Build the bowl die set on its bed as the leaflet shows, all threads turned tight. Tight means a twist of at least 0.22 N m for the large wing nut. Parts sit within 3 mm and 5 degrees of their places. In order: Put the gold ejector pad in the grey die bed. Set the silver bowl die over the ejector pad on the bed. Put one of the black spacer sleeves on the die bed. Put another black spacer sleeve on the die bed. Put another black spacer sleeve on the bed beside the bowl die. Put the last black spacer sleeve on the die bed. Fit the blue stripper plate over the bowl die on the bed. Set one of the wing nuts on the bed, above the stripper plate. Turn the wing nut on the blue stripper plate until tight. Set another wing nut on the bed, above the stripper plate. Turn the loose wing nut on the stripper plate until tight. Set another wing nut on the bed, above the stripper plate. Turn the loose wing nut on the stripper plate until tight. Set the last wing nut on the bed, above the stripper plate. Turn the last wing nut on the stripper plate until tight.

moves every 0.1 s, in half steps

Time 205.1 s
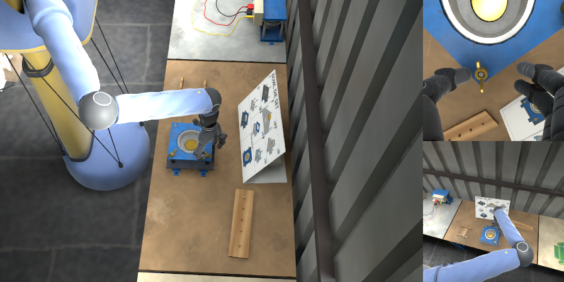C558 R498923509500600500570500571067t500454674i515543675m485544675e412788463

R499496551t500497503m500503503
R516496549t500499500
R534496536t500503499e543500525
R546498514t500504499e545500527
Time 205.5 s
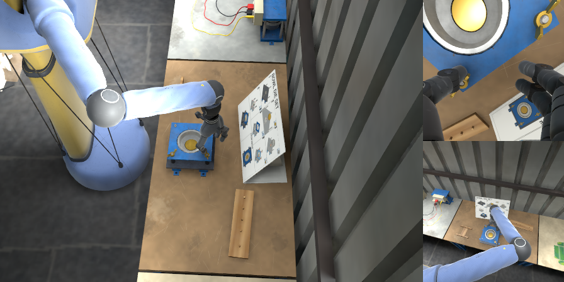C558 R502923517500600500570500571076t500449677i515547678m485547678e419788467

R548496487t500505499e528502518
R538498461e508504506
R511498448e492504494
R483496450e474498484
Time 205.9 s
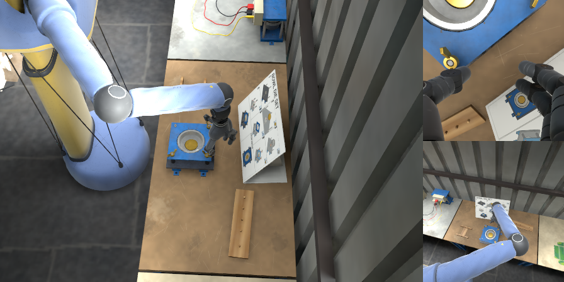C558 R509924512500600500571500571070t500455676i515547678m485547678e422788468

R460496464t500498501
R447496487t500497501
R446498515t500496501
R462496539t500496501
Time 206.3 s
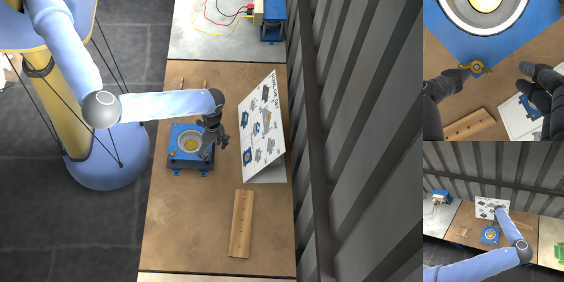C558 R500923508501600500570500571071t500454677i515547678m485547678e414787464

R483498552
R511498553
R533496543
R546496520t500502499e543500525
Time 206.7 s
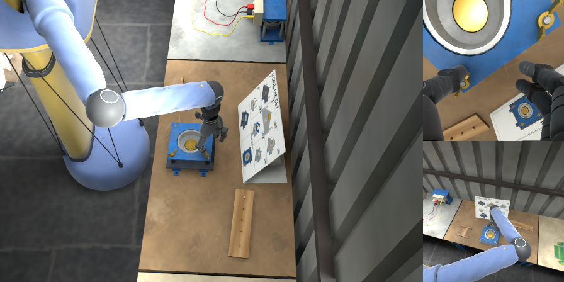C558 R501924517500600500570500571076t500448677i515547678m485547678e418789466

R548496493t500504499e538496522
R541494467t500503499
R523494448
R492498447
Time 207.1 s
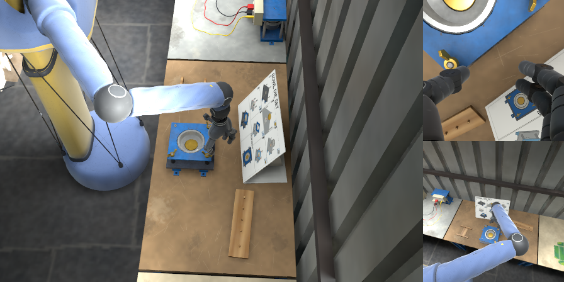C558 R509923512500600500571500571071t500453676i515547678m485547678e422788469

R467496457
R450496482t500498501
R446494507t500497501
R457496533
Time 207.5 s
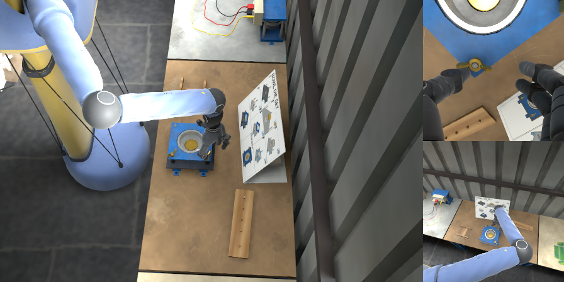C558 R501923507501600500570500571071t500453677i515547678m485547678e414788464

R475498549e506500503
R503498552t500499500
R527496546
R545496527
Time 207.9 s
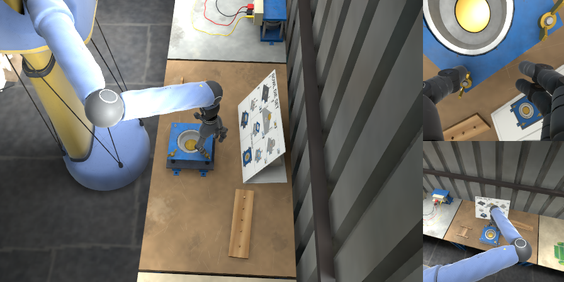C558 R499923516501600500570500571075t500449677i515547678m485547678e418788466

R549496503t500503500
R545496474t500504500
R527496453
R499496446e481498488
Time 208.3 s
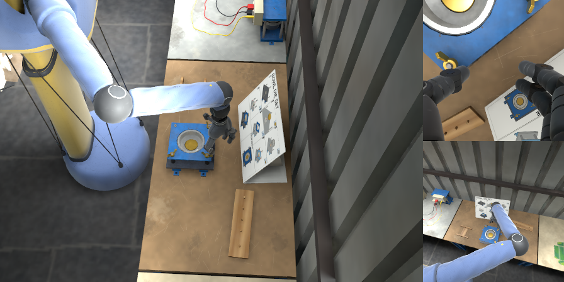C558 R509923513500600500571500571071t500453677i515547678m485547678e422788469

R473496454e468494481
R453496473t500498500
R445496500t500497500
R451496527
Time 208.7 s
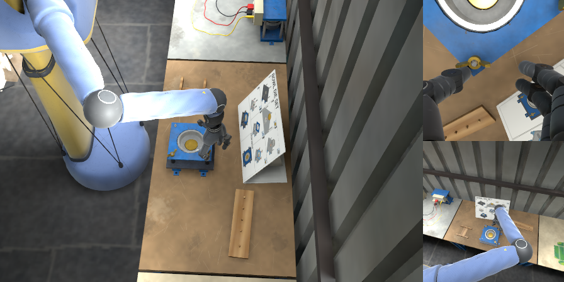C558 R503923507500600500570500571070t500454677i515547678m485547678e414787464

R468496544t500497500
R489498546
R505498540
R512498530
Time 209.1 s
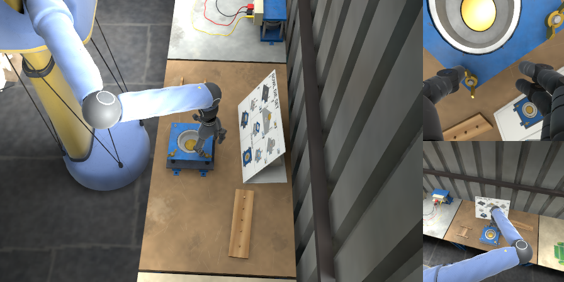C558 R498923514500600499570500571078t500446677i515547678m485547678e415788464

R514498523t500506499
R514496520t500510499
R511496517t500515500
R508496514501502499500t500518500
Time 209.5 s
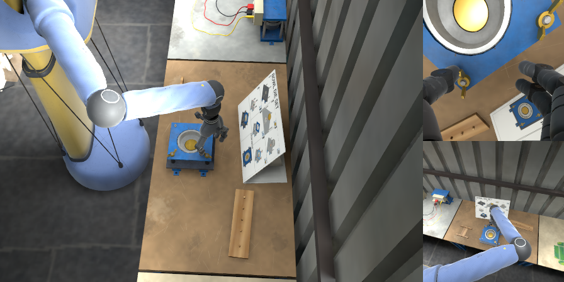C558 R500923516500600499570501571085t500439676i515547678m485547678e418788466

Rt500521500
Rt500524499
Rt500526499
Rt500528498e506498503
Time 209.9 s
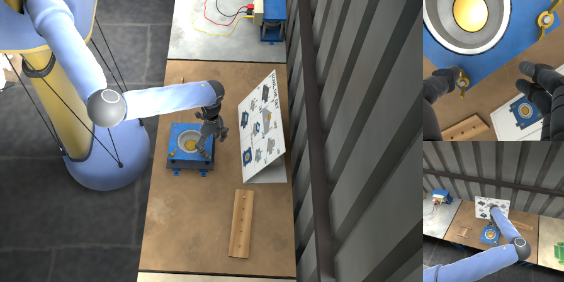C558 R500923516500600499570501571084t500441676i515547678m485547678e418788466

R512496513t500530498
R515496516t500531497
R516496517t500532496
Rt500533496
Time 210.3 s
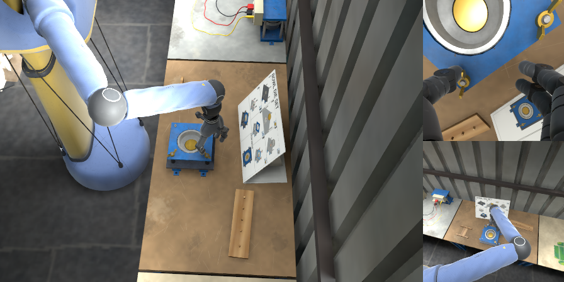C558 R500924516499600499571502571082t500443677i515547678m485547678e419788467

Rt500535495
Rt500537495
R514496515t500538494
R505496511t500539493
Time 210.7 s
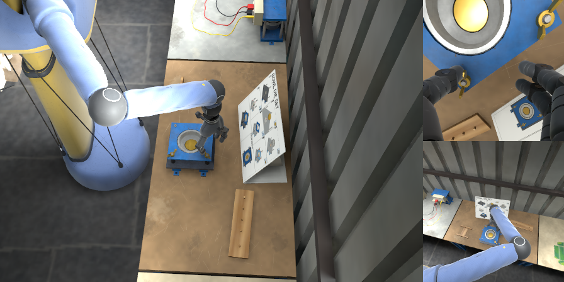C558 R500924516499600499571502570079t500445677i515547678m485547678e419788467

R494494508t500539493
R490490507t500537492
R489480505
R495462510
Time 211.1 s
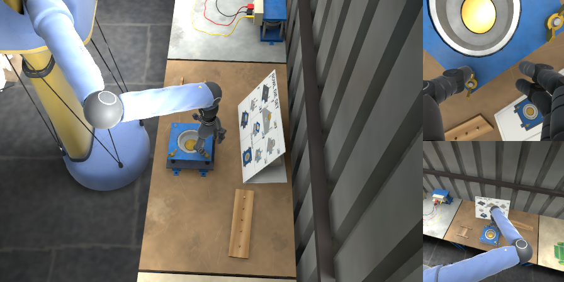C558 R497923514500600499570501571066t500459676i515547678m485547678e415788464

R502446514t500525493
R507444513t500521494
R503460506t500496501e499484499
R499480499t500476506
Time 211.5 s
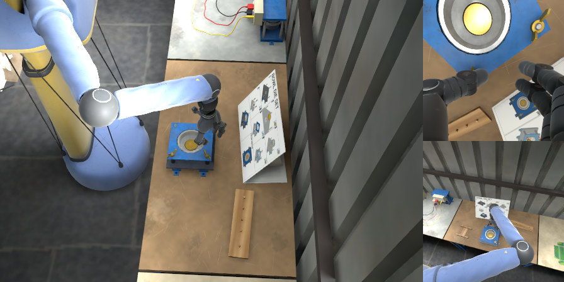C558 R498915516501600500570500571043t500481670i515547678m485547678e413784463

Rt500474506
R496498498t500482503
Rt500491501
R498494507t500496500
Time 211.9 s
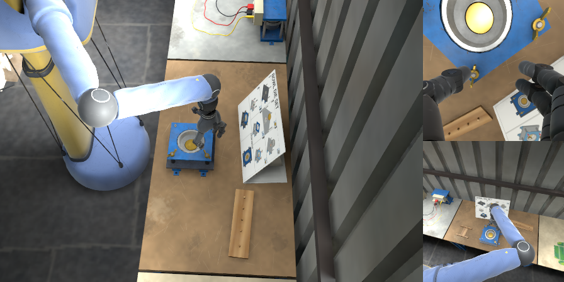C558 R498913515500600500571500571071t500454677i515547678m485547678e412784463

R497482517500496500500
R492470532500490500500t500504494i500496494m500496494
R490470565500480500500t500509489i500488482m500488482
R492480599500472500500t500511483i500488483m500489483
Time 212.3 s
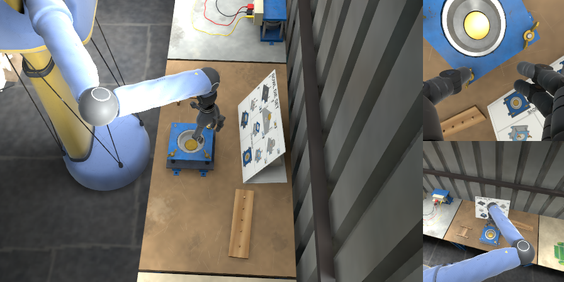C558 R497910520500600500567500574066t500455674i515543675m485543675e414783464

R505494622499470501500t500510487i500490489m500490489e572500544
R516506631499472501500t500507493i500490497m500490497e592500556
R523512629500474500500i500494499m500491499e590504563
R522512631500474500500t500503499i500495499m500494499e589510568
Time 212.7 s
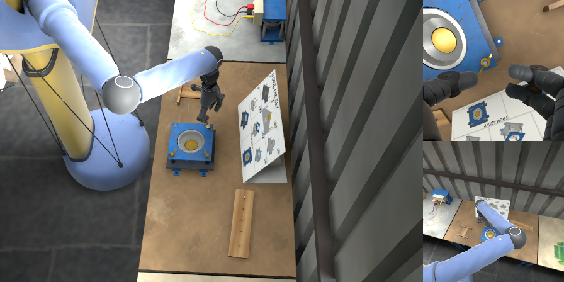C558 R499910545500600499550501587039t500468659i515529660m485529661e432783475

R522510628501476499500t500505500i500497500e584510572
R521510626501476499500t500495503i500499500e583512576
R522508628501476499500t500500499i500496499m500497499
R521514626500476500500t500501499i500499500m500499500
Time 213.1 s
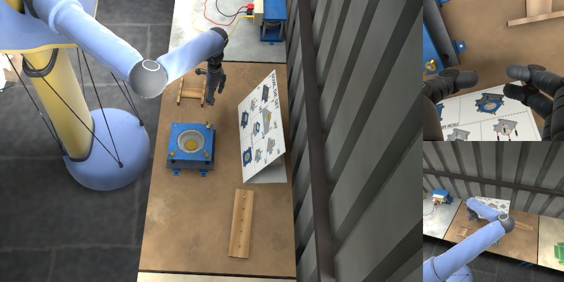C558 R504913576500600499531500595035t500467660i515525660m485525660e451784492

R526510629500474500500t500506498i500499500m500499500e578518597
R530514628500474500500t500505500m500501501e575512603
R542520620500474500500t500502500i500499500m500499500e568514604
R558526608500474500500t500502500i500501500m500501500e562520606
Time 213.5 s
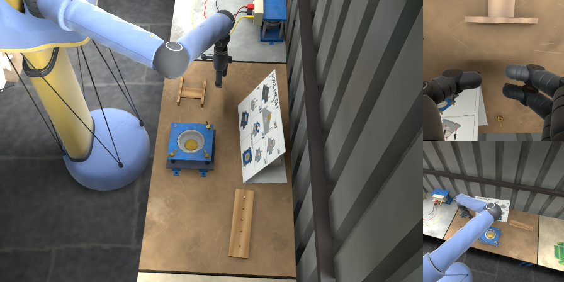C558 R512917602500600499512501599029t500473659i515524660m485524660e467787515

R575526586500478500500t500501500
R589532562499480499500
R597536535499482499500
R603536516497486500500e530522584
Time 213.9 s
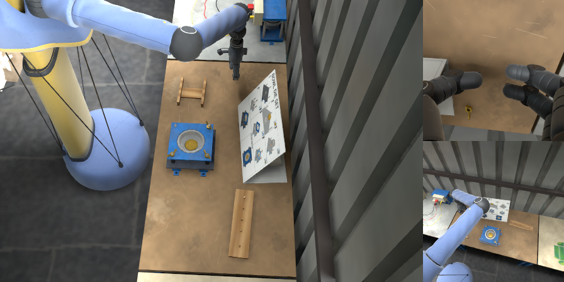C558 R530925617499600498496502600029t500474659i515525660m485525660e478792536

R607536503497488500500e529522589
R609536499497488497500
R599536489497490497500
R590532481497490497500
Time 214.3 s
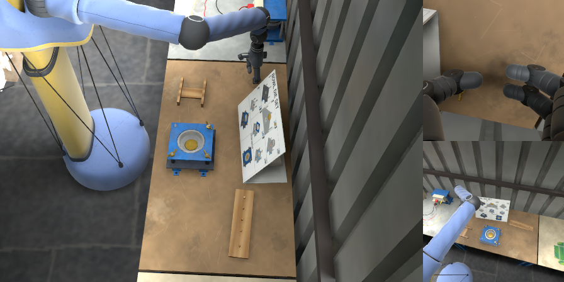C558 R553933617498600496487503599029t500474659i515525660m485525660e483797555

R573524472497494497500
R552520467497496497500
R541516462
R532512461
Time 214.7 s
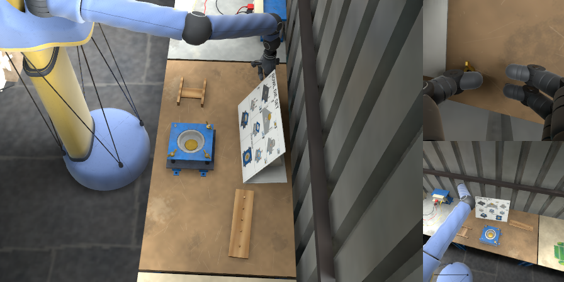C558 R566938611498600495483504598029t500474659i515525660m485525660e484802564

R527510461
R519510468
R509504483
hold
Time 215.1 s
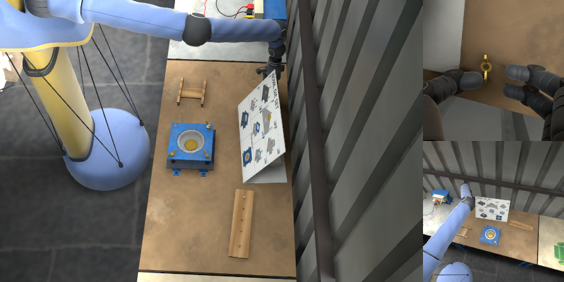C558 R571941604498600495483504599029t500474659i515525660m485525660e484805566

hold
R496496501
hold
hold
R497498500
